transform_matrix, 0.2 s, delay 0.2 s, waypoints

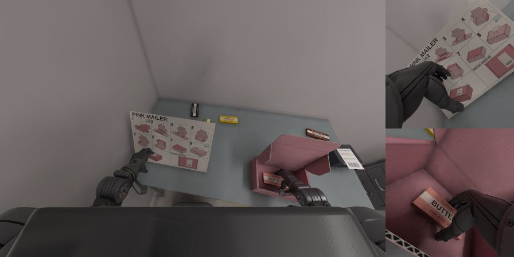R 271 -452 19, 0 -2 -100, 98 -22 0, 71, tips 12 -2 105, 18 81 106, 3 81 105, -11 81 102, -23 79 90. L 325 199 163, 27 -6 -96, -94 20 -28, 70, tips 12 2 104, 17 -80 106, 3 -81 106, -11 -81 102, -23 -79 90. Base. Head 0 56. Camera 121 -1 736, 56 0 -83, 0 -100 0
right matrix: 0.222 0.975 -0.005 0.271 0.975 -0.222 -0.020 -0.452 -0.021 0.000 -1.000 0.019; gripper: 0.071; thumb: 0.012 -0.002 0.105; index: 0.018 0.081 0.106; middle: 0.003 0.081 0.105; ring: -0.011 0.081 0.102; little: -0.023 0.079 0.090
left matrix: -0.211 -0.939 0.270 0.325 -0.977 0.203 -0.059 0.199 0.000 -0.277 -0.961 0.163; gripper: 0.070; thumb: 0.012 0.002 0.104; index: 0.017 -0.080 0.106; middle: 0.003 -0.081 0.106; ring: -0.011 -0.081 0.102; little: -0.023 -0.079 0.090
base: 0.000 0.000 0.000
head: -0.001 0.976

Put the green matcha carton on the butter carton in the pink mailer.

right matrix: 0.221 0.975 0.005 0.261 0.975 -0.221 -0.024 -0.442 -0.023 0.010 -1.000 0.089; gripper: 0.070; thumb: 0.012 -0.003 0.104; ring: -0.011 0.082 0.102; little: -0.023 0.081 0.089
left matrix: -0.210 -0.938 0.274 0.325 -0.978 0.202 -0.057 0.199 -0.002 -0.280 -0.960 0.163; middle: 0.003 -0.082 0.105; little: -0.023 -0.081 0.089
base: 0.000 0.001 0.000
head: 0.006 0.974
